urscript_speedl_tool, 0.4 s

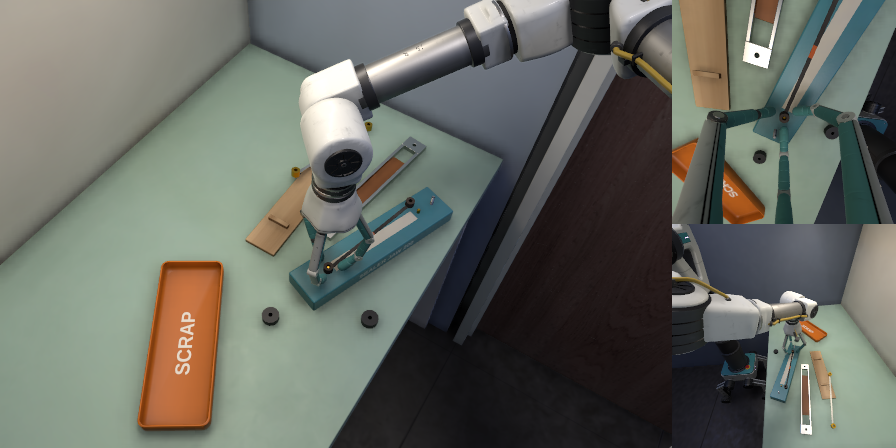R 29 837 506, 0 100 0, 59 -1 -80, 30, tips 0 -21 199, 19 11 199, -18 11 199. Base. Camera 881, 4 82 58, 100 -5 0

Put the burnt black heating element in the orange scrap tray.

speedl(in_tool([-0.001, 0.002, 0.000, 0.00, 0.00, 0.00]), a=5)
rq_move(218)
set_thumb([0.000, 0.009, 0.000])
set_index([-0.009, -0.004, 0.001])
set_middle([0.008, -0.002, 0.001])
set_base([0.000, 0.000, 0.000])
